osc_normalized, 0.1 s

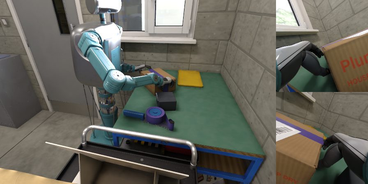R 514 -45 878, 9 47 -88, 82 46 34, 55, tips 13 12 124, 20 82 125, 4 82 125. L 348 190 878, 71 1 -70, -60 -52 -61, 55, tips 13 -12 124, 20 -81 125, 4 -82 125. Base. Camera 516 -1061 1409, -18 85 -49, 98 20 -3

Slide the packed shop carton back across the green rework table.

[0.004, 0.000, 0.023, 0.000, 0.000, 0.000, -0.16, 0.000, 0.000, 0.000, 0.000, 0.000, 0.000, 0.000, 0.000, 0.000, 0.006, -0.001, 0.023, 0.000, 0.000, 0.000, -0.16, 0.000, 0.000, 0.000, 0.000, -0.006, 0.000, 0.000, 0.000, 0.000, 0.000, 0.000, 0.000]
